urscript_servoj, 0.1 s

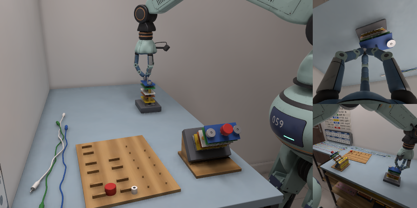R joints 50 55 61 4 61 -93, 424 -501 151, 1 0 -100, 75 66 0, 8, tips 0 -12 146, 10 6 147, -10 6 147. Torso joints 320. Base. Camera 708 654 405, -26 -91 -32, -96 28 0
servoj([0.8650, 0.9634, 1.0652, 0.0637, 1.0606, -1.6211])
rq_move(241)
set_thumb([0.000, -0.012, 0.146])
set_index([0.010, 0.006, 0.147])
set_middle([-0.010, 0.006, 0.147])
set_torso([0.320])
set_base([0.000, 0.000, 0.0000])

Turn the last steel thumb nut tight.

servoj([0.8662, 0.9662, 1.0603, 0.0671, 1.0649, -2.0950])
set_base([0.000, 0.000, 0.0001])
